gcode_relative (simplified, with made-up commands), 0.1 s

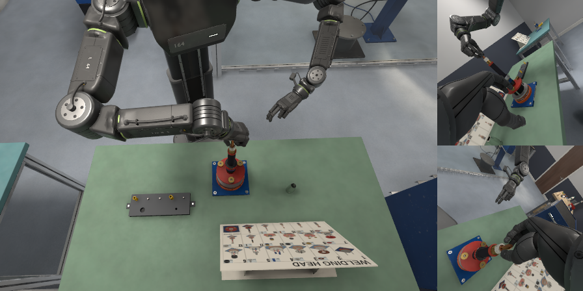R 454 -15 341, 3 -12 -99, -4 99 -12, 13, tips 13 26 105, 20 52 105, 5 52 105, -8 34 55, -18 33 50. L 343 227 201, 10 -37 -93, -24 89 -38, 59, tips 13 -4 104, 20 -75 105, 5 -75 105, -8 -34 56, -18 -33 50. Base. Camera 741 -161 936, -44 15 -89, 37 93 -2

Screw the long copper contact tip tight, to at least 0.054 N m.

T1 G91 G1 X-0.4 Y0.5 Z-0.3 A-1.4 B-0.8 C10.6 S13.2
T2 G91 G1 X0.0 Y0.0 Z0.0 A0.0 B0.0 C0.0 S58.3
